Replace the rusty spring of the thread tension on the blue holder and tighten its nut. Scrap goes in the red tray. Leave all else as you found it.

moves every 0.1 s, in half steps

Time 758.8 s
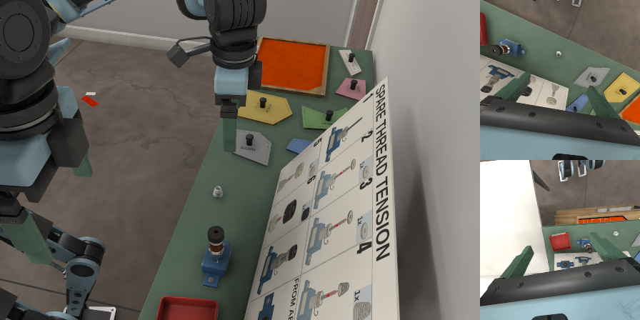C543 R454586321499600500506500600110e421556257 L500607388501600500506500600110e463555456

hold
R504502502500512500500 L503500511
R509506505500528500492 L509500530
R517512511500552500500 L517500554
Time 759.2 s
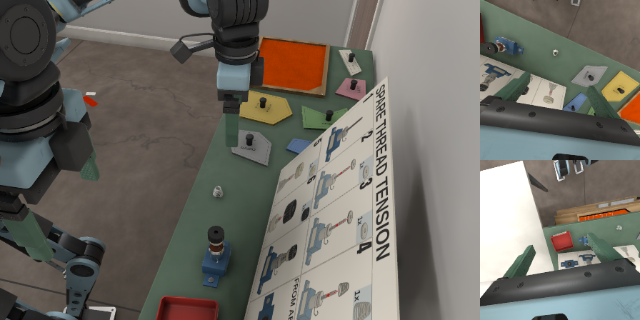C543 R455587322499600500521500598102e422556257 L501607392501600500506500600110e463556458

R523518517500576500495e506488510 L524500578
R527520517500592500500e511490513 L529500595
R529520518501598498494e518500512 L530500602
R531524519503602499500e518498514 L530500602
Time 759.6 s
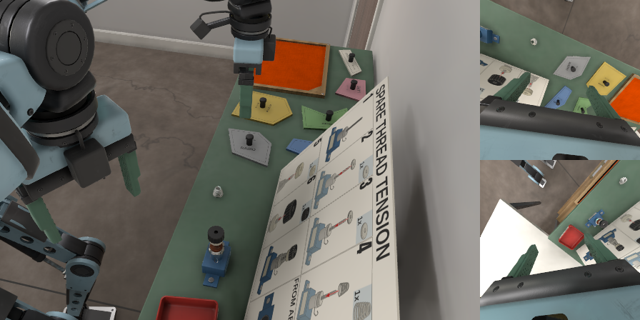C543 R461591326500600500579500561091e425555260 L508607413501600500506500600110e461558472

R533524520503604499494e516492517 L531502603
R531522519500602500500e517492518 L532500601
R529522518500602500494e523502517 L531500603
R531522519501602498500e526508516 L530500597
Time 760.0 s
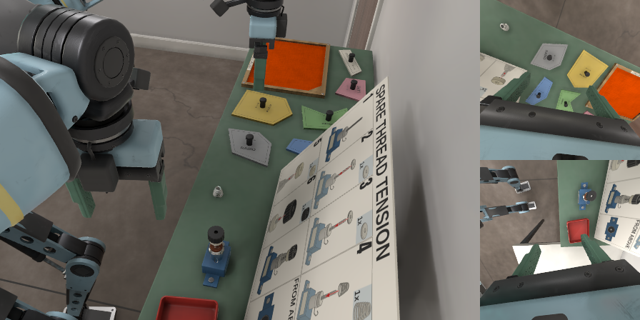C543 R468596330500600500599500487079e429554264 L514607436501600500506500600110e457561484

R531522519501604498495e522502518 L530500593
R531522519500604500500e521500520 L523500576
R531522519502604501494e524506519 L517500554
R531522519503602499500e519500519 L508500527
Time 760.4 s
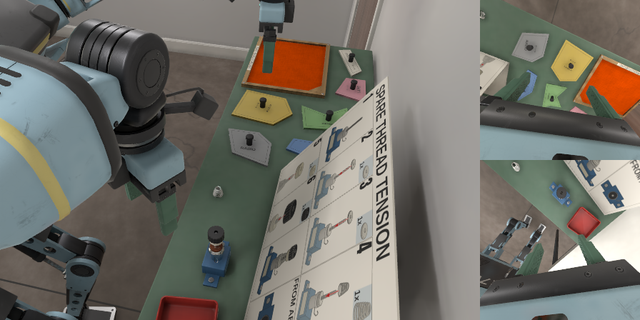C543 R475601334500600500561500421068e434555269 L519607450501600500506500600110e454563490

R529524518501602498494e516492522 L503500511
R529522518500602500500e514486525
R531522519500604500495e522502523
R531522519500604500500e525510522
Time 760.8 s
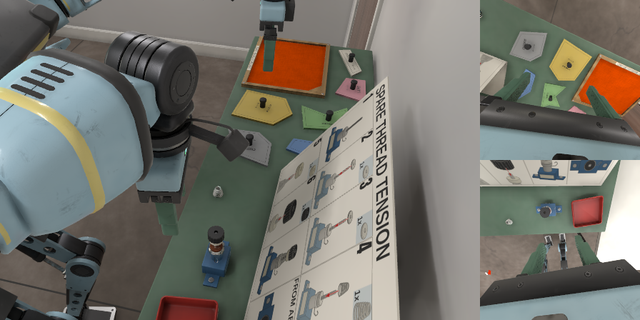C543 R481606337500600500497500400057e438554274 L519607451501600501506499600110e454563491

R531524519502602501494e519500524
R531524519503602499500
R529522518500604500494
R529522518500602500500
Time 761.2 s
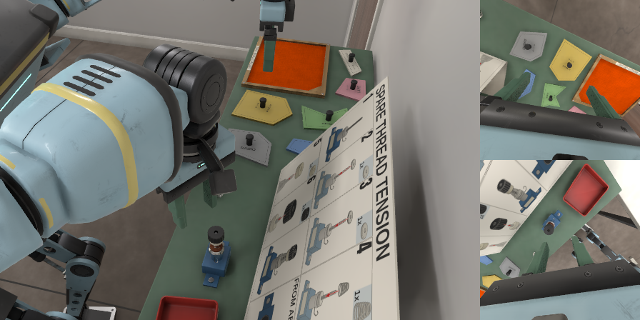C543 R488611342500600500421499439045e442553280 L519607451501600501506499600110e454563491

R529522518500598500497
R526526516500586500500e512492529
R520530513501568498500e508494523
R511532508501544498500
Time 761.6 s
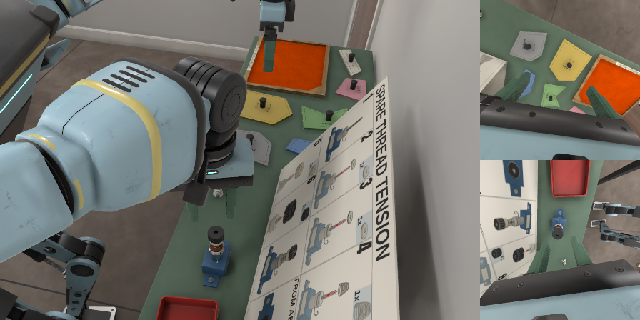C543 R493617345500600500400500493042e445552286 L519607451501600501506499600110e454563491

R505534503500522500500
R502526501
hold
hold
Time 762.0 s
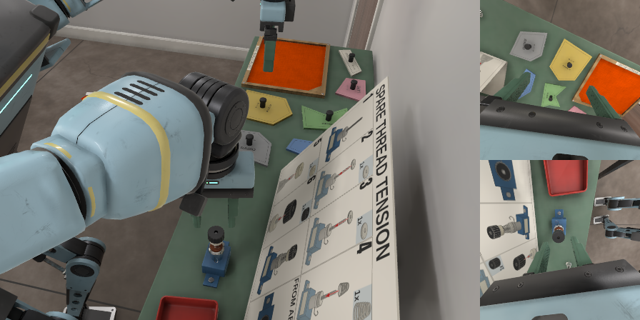C543 R494622345500600499400500498042e447553287 L519607451501600501506499600110e454563491

R498500499500502500497
R500502496500516500500
R503504495500532500496
R504504493503540499500
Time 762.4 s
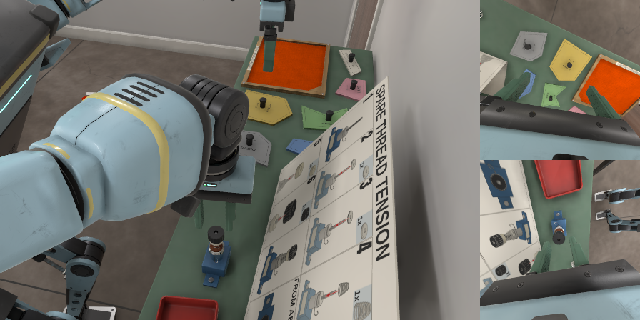C543 R494622344500600500401500515036e446553287 L519607451501600501506499600110e454563491

R501506494503540499500
R500514496500528500500
R501522498500512500500
R500526500500504500500 L500500500
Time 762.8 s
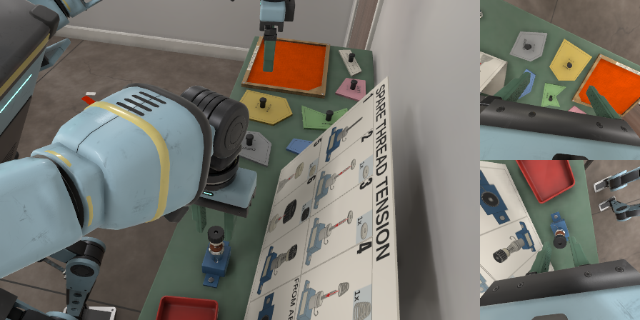C543 R494626343500600500405500532036e446553286 L519607451501600501506499600110e454563491

R500524500
R500516500
hold
hold
hold
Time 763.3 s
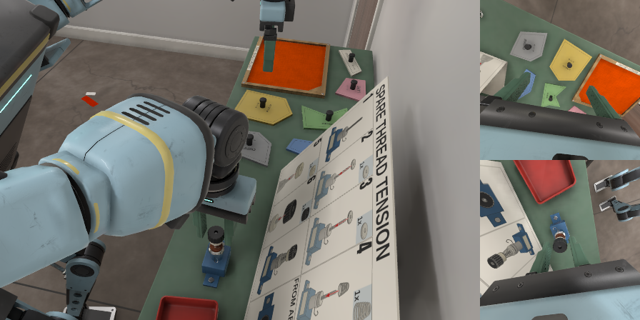C543 R494629343500600500405500532036e447555286 L519607451501600501506499600110e454563491

R500498500500500500479
hold
hold
hold
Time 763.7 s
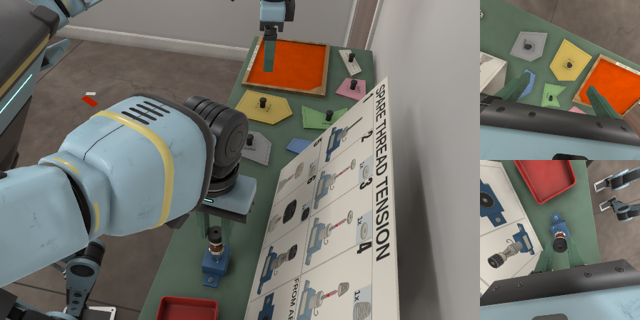C543 R494628343500600500405500532025e447555286 L519607451501600501506499600110e454563491

R500500500500486500500
R500500500500462500500
R499500502500434500500e502508496
R499500502500406500500
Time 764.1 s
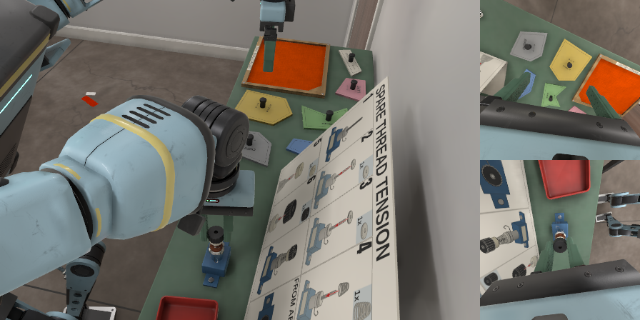C543 R494628343500600500400500495025e447556286 L519607451501600501506499600110e454563491

R499500502500390500500
R499500502498384499500
R497500501498382499500
R497500501500384500500e504516493
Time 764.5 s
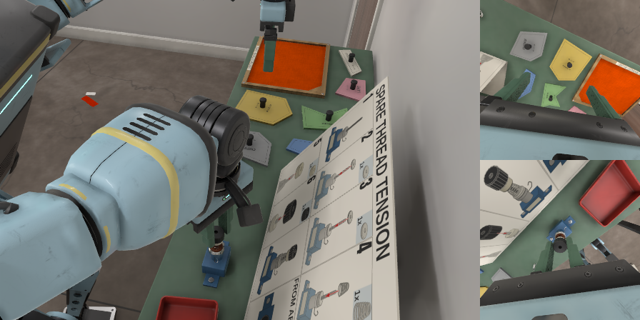C543 R495629343500600500440500420025e449561283 L519607451501600501506499600110e454563491

R497498501500384500500
R497498501500382500500
R496498500498382499500
R496498500498384499500e501514494
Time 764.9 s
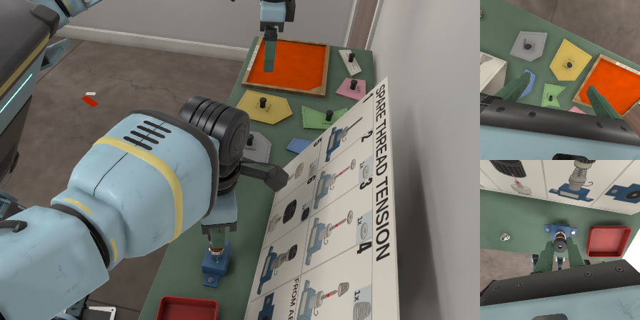C543 R495629344500600500524500403025e450565282 L519607451501600501506499600110e454563491

R496498498498384499500
R496498498498384499500
R496498498498384499500e502512496
R497498496498384499500
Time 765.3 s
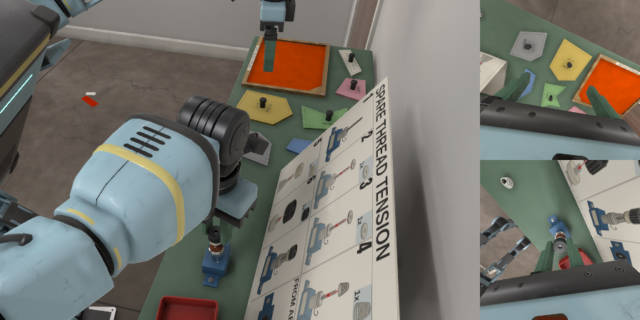C543 R494629344500600501585501447025e450569281 L519607451501600501506499600110e454563491

R497498496498384499500
R497498496498384499500e501508498
R499498497497382496500
R500498496497382496500
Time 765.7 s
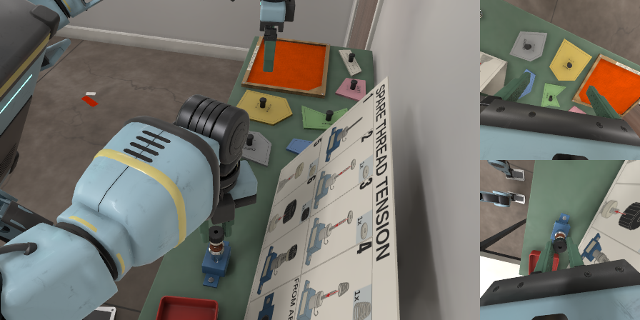C543 R494629344499600500591501542025e451571281 L519607451501600501506499600110e454563491

R500498496499384497500
R502498496499384497500e498506495
R502498496499382497500
R502498496499384497500
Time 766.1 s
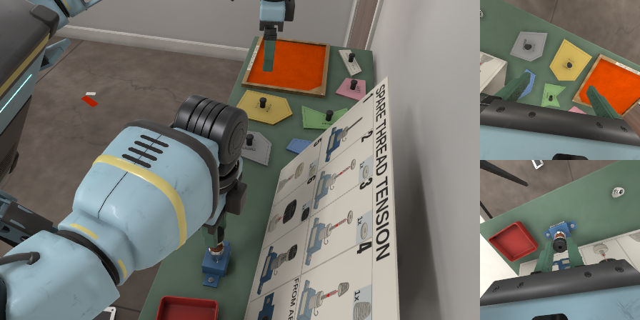C543 R494629344500600500524500597025e451574281 L519607451501600501506499600110e454563491

R501498498499384497500
R503498499499384497500e499504497
R503498499499396497500
R503498499499420497500
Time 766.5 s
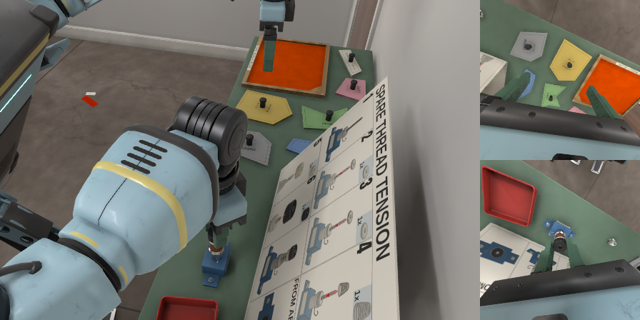C543 R494629343500600500447500585025e451576280 L519607451501600501506499600110e454563490

R503498499498450499500
R502498501498478499500
hold
hold
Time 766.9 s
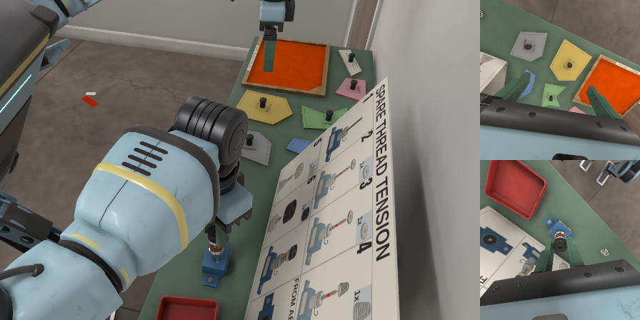C543 R494629343499600500434500575025e452577280 L519607451501600501506499600110e454563491

R502498501501524498510
R502498501501552498508
R502498501500582500500
R500500500499604502500e500488504
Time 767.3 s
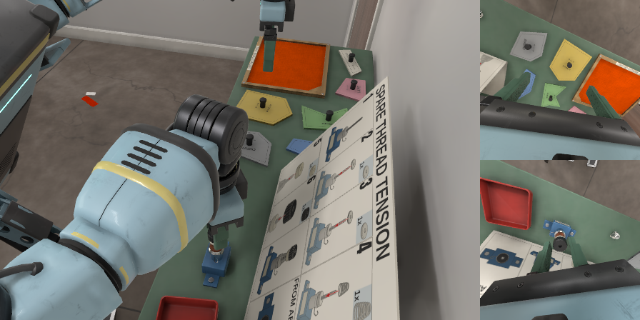C543 R494628344500600500465500594033e451576280 L519607451501600501506499600110e454563491

R498500499500614500500
R498502499500616500500e497486501
R500502500502616501500
R500500500502614501500
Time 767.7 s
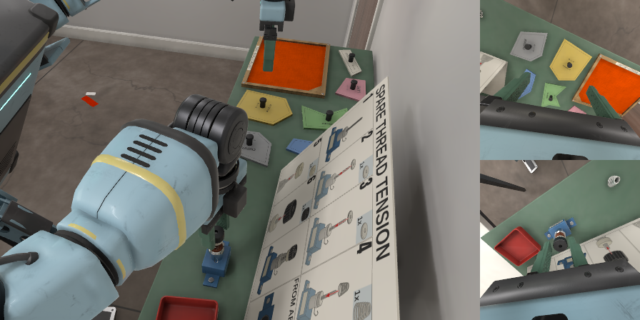C543 R494628343500600500558500582033e451574280 L519607451501600501506499600110e454562491

R500500500502614501500e497488501
R500500500502616501500
R498500499500616500500
R498500499500614500500e498486504
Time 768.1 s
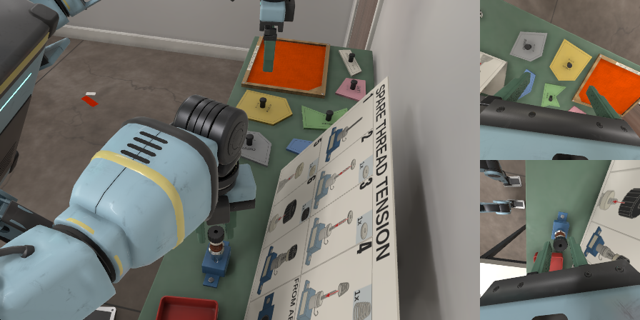C543 R494628343500600499600500508033e451571281 L519607451501600501506499600110e454563491

R500500500502614501500
R500500500502614501500e495480502
R500500500502616501500
R499500502500614500500
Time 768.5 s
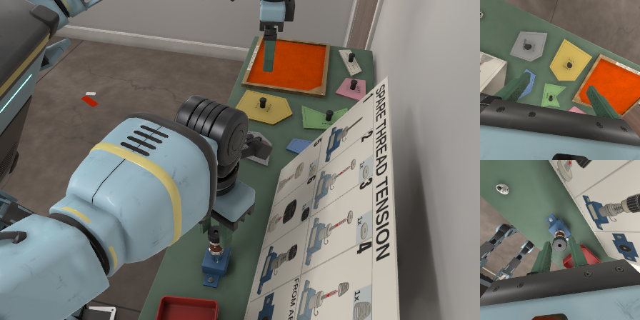C543 R494628343500600500578500437033e450568281 L519607451501600501506499600110e454563491

R500500500500616500500
R500500500502614501500e495480504
R498500499502614501500
R500500500500616500500
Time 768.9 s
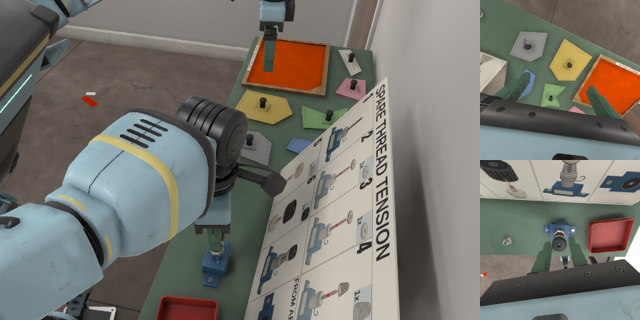C543 R494628343500600500491500400033e449564282 L519607451501600501506499600110e454563491

R500500500500616500500
R500500500502614501500
R500500500502614501500e495478509
R498502499499616502500
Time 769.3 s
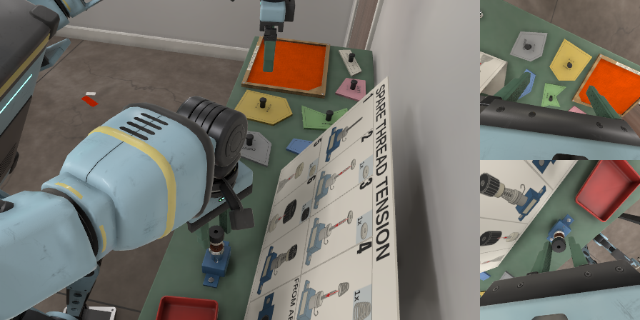C543 R494629343500600500418500443033e448560283 L519607451501600501506499600110e454563491

R500500500500614500500
R500500500502610501500
R501500498502590501500e495480509
R500500500500560500484
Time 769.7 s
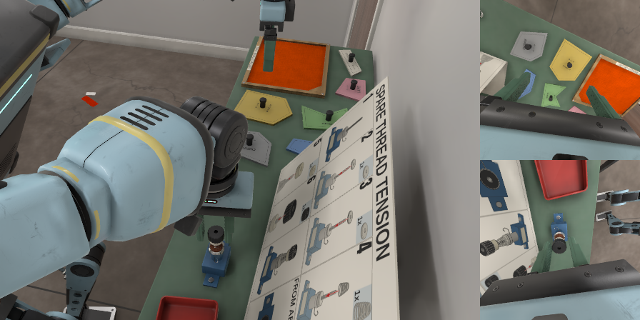C543 R494629343500600500401500513033e447556285 L519607451501600501506499600110e454563491

R500498500500510500500
R498500499500462500500
R497500501500420500500
R496500500497392501500
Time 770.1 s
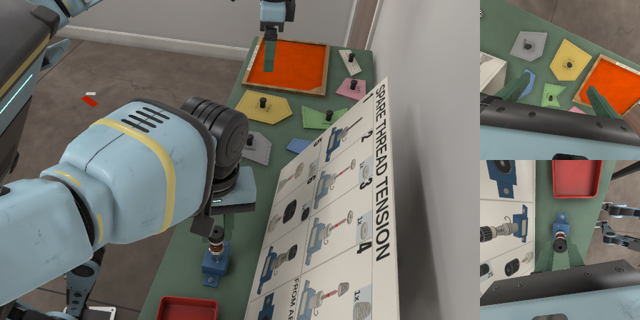C543 R494628343500600501401500488026e447557284 L519607451501600501506499600110e454563491

R495500502498382499500
R495500502500380500500e504516493
R495500502500380500500
R493500501500382500500
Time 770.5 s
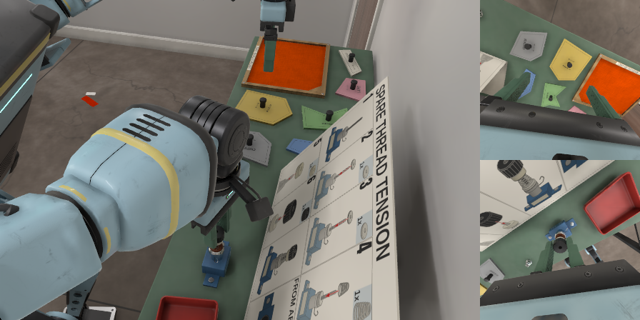C543 R495628343500600500455500410026e449561283 L519607451501600501506499600110e454563491

R494500499500380500500
R492500498498380499500
R492500498498380499500e504514497
R492500498497380501500e502512496
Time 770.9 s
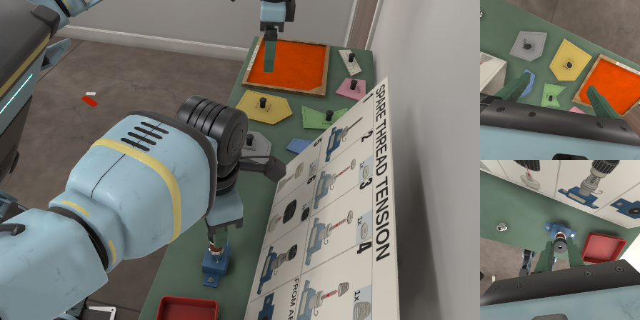C543 R495628344501600501531500405026e449566282 L519607451501600501506499600110e454563491

R493500496497380501500e505518498
R493500496497382501500e504516497
R494500494497382501500e502512496
R494498494496380500500
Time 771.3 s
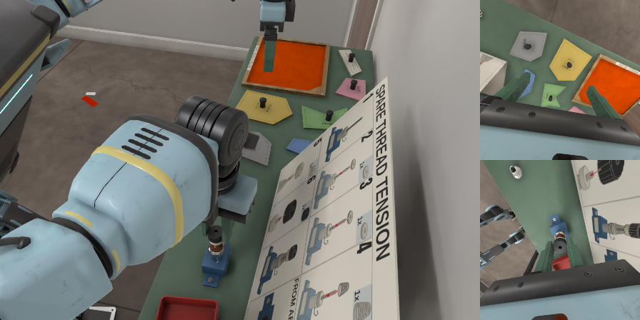C543 R494628344500600501597500475025e450569281 L519607451501600501506499600110e454563491

R496498495496380500500
R496498495496380498500
R497498494498382499500e500510496
R497498494498382499500
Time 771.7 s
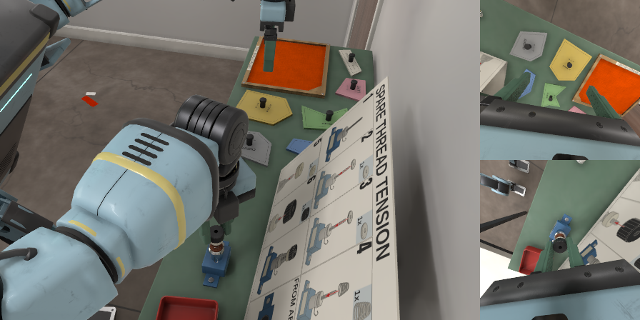C543 R494628344500600501581500559025e451572281 L519607451501600501506499600110e454563491

R498498495496382498500
R498498495496380498500
R500498496498380499500e499504497
R499498497498382499500
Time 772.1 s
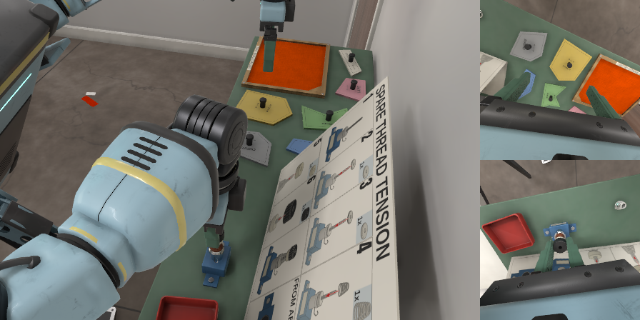C543 R494628344500600500506500600025e451575280 L519607451501600501506499600110e454563491

R499498497498382499500
R499498497498384499500
R499498497498406499500
R498498499498434499500
